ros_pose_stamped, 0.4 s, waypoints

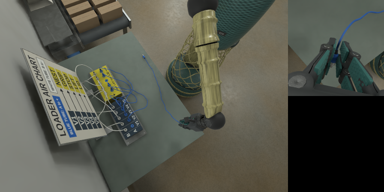R 871 15 954, 8 -30 -95, -100 -6 -6, 12. Base. Camera 1116 -164 1809, -32 -12 -94, -45 89 4
pose: {position: {x: 0.8708, y: 0.0154, z: 0.9536}, orientation: {x: 0.716, y: -0.680, z: 0.131, w: 0.082}}
gripper: {position: 0.0118}
base: {forward: 0.0000, left: 0.0000, turn_left: 0.000}

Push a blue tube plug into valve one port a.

pose: {position: {x: 0.9044, y: -0.0578, z: 0.9698}, orientation: {x: 0.805, y: -0.514, z: 0.268, w: 0.129}}
gripper: {position: 0.0001}
